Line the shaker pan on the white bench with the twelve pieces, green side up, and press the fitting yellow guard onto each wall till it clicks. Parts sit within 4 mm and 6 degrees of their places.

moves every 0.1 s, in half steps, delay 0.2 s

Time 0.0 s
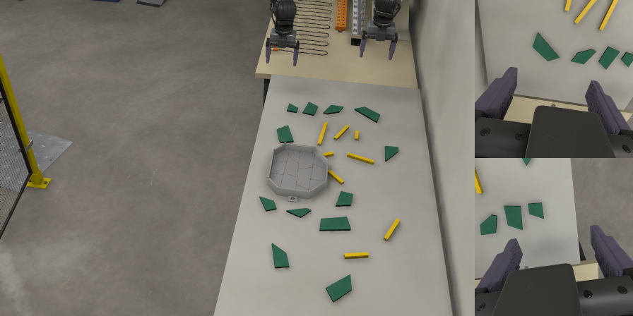C540 R547764699500600500402500518094e535705789 L632747682500600500402500518094e643705770

hold
L499508506500494500500
L499520516500486500500
L497534537500470500500
L495544561500452500500
L495546561500452500500
L497542540500466500500
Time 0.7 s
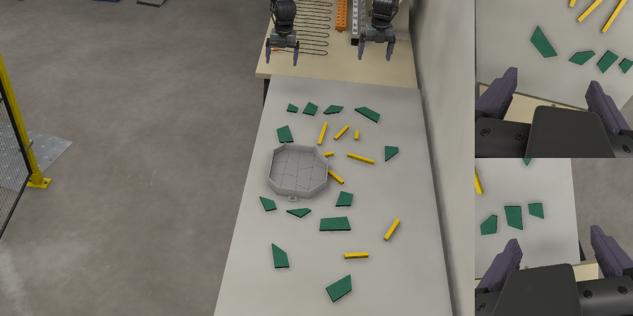C540 R547764699500600500402500518094e535705789 L632754690500600500400500494094e646708779

L500528517500482500500
L499512506
hold
hold
hold
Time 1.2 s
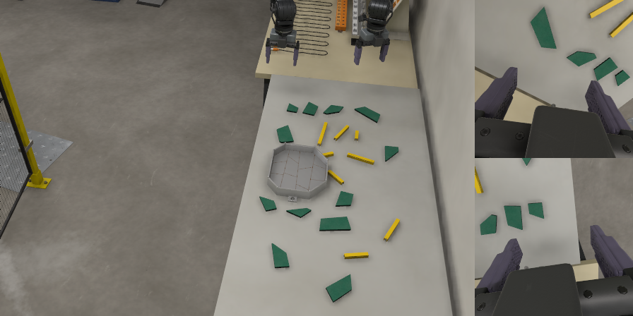C540 R547764699500600500402500518094e535705789 L631760696500600500403500478094e648709784

B503499497
B512498490
B525496480
B536493471
B545491463
B553489457
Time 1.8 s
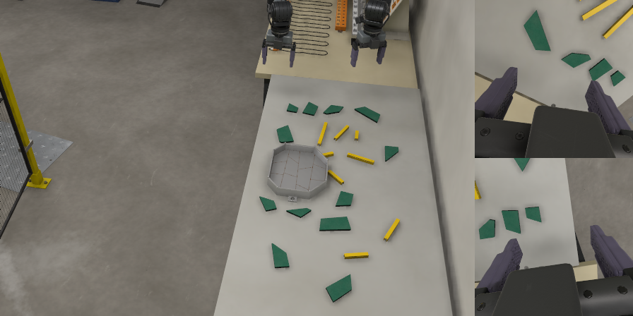C540 R540764694500600500402500522094e530705783 L623760688500600500402500482094e643709772

B558488452
B560487450
B560487450
B558488452
B554489455
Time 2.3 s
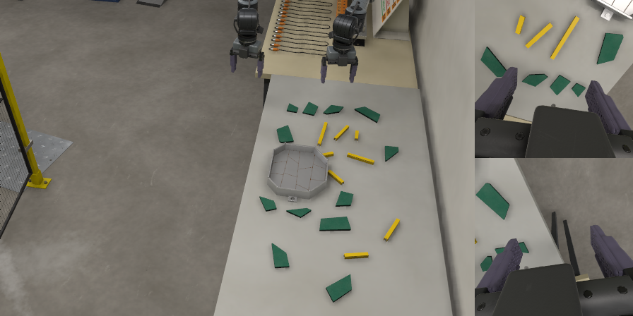C540 R510764678500600500407500537094e516705769 L591760658500600500400500498094e626709741

B547490461
B538492468
B527495477
B516497486
hold
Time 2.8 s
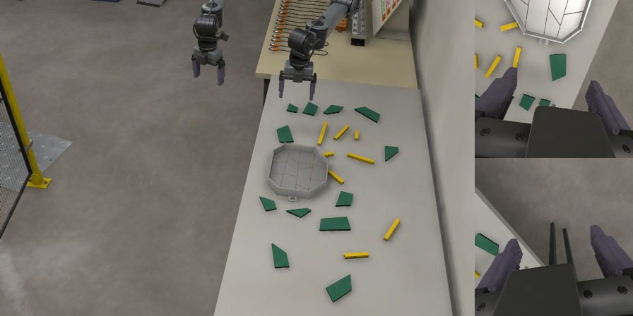C540 R474763667500600500415500552094e495705755 L551760633500600500401500515094e599709708

hold
hold
hold
hold
hold
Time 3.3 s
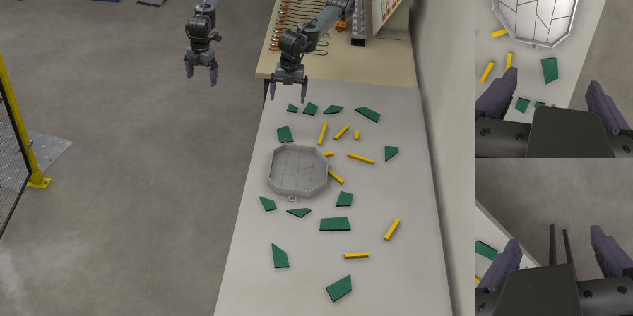C540 R472764667500600500416500554094e494705754 L548760632500600500401500517094e598709707

hold
R500504500 L500504500
R500512500e500512500 L500512500e500512500
R500524500e500528500 L500524500e500526500
R500534500e500538500 L500534500e500538500
R500544500e500540500 L500544500e500540500
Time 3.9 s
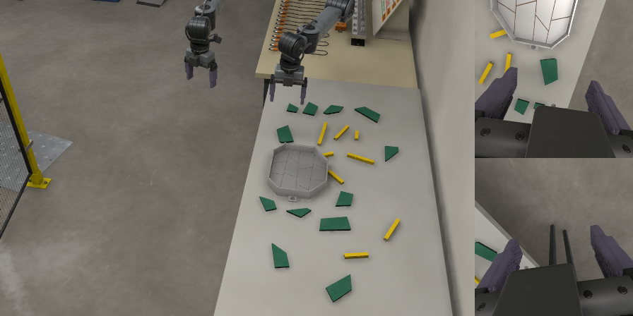C540 R472767667500600500416500554094e494707754 L548763632500600500401500517094e597711707

R500552500e500540500 L500552500e502540499
R500546500e500540500 L500546500e502540499
R500542500e500540500 L500542500e500540500
R500538500e500540500 L500538500e500540500
R500538500e500540500 L500538500e500540500
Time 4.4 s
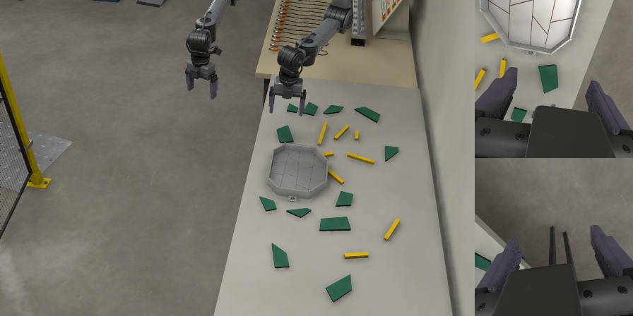C540 R472780667500600500416500554094e494719754 L548776632500600500401500517094e598723707

R500540500e500540500 L500540500e500540500
R500540500e500540500 L500542500e500540500
R500538500e500540500 L500538500e500540500
R500538500e500540500 L500536500e500540500
R500538500e500540500 L500538500e500540500
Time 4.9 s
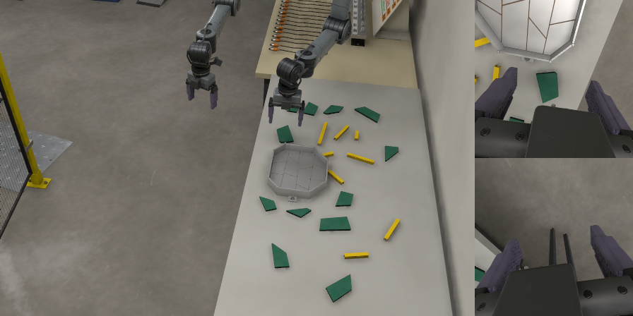C540 R472791667500600500416500554094e494730754 L548787632500600500401500517094e598734707

R500540500e500540500 L500542500e500540500
R500542500e500540500 L500542500e500540500
R500540500e500540500 L500538500e500540500
R500538500e500540500 L500538500e500540500
R500538500e500540500 L500538500e500540500
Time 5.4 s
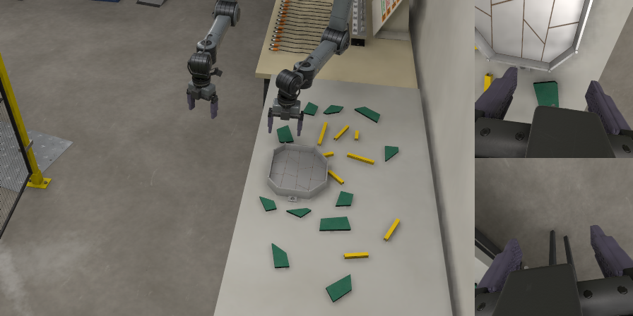C540 R472802667500600500416500554094e494741754 L548799632500600500401500517094e598745707

R500534500e500540500 L500534500e498540501
R500522500e501536502 L500522500e497536502
R500510500 L500510500
hold
hold
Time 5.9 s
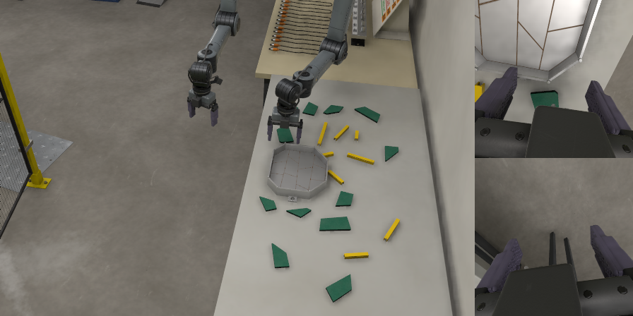C540 R472809667500600500416500554094e494751754 L548806632500600500401500517094e597755707

hold
hold
L510502500500500500473
L526504498
L561506495
L594504493
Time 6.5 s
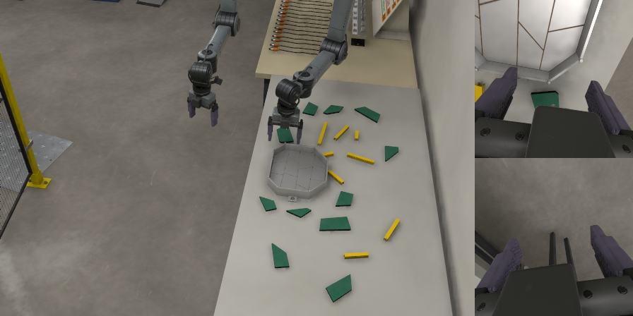C540 R472809667500600500416500554094e494750754 L549806632500600500401500517094e598754707

L620504494
L631502496
L632500498
L633500499
L634500504
